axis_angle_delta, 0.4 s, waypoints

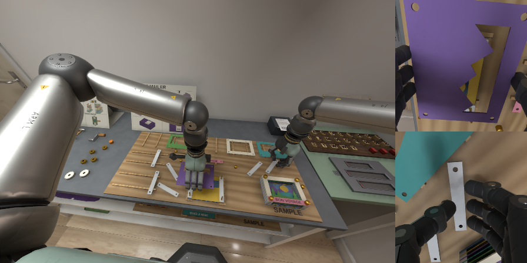R 556 -339 56, 0 -1 -100, -64 -77 1, 11, tips 0 -15 145, 23 13 146, 0 13 147, -23 13 146. L 417 47 92, -2 0 -100, 100 0 -2, 106, tips 0 65 144, 23 -59 146, 0 -59 147, -23 -59 146. Base. Camera 138 8 604, 72 8 -69, 11 -99 0

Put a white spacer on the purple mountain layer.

right position: 0.0 0.0 -0.7; rotation: -0.46 -0.88 -0.13 0.2; gripper: 1.1; thumb: 0.0 0.0 0.0; index: 0.0 0.0 0.0; middle: 0.0 0.0 -0.1; ring: 0.0 0.0 0.0
left position: -1.1 -1.3 -1.4; rotation: -0.99 0.00 -0.14 1.1; gripper: 9.1; thumb: 0.0 -0.8 0.1; index: 0.0 0.3 0.1; middle: 0.0 0.3 0.0; ring: 0.0 0.5 0.1
base: 0.0 0.0 0.0
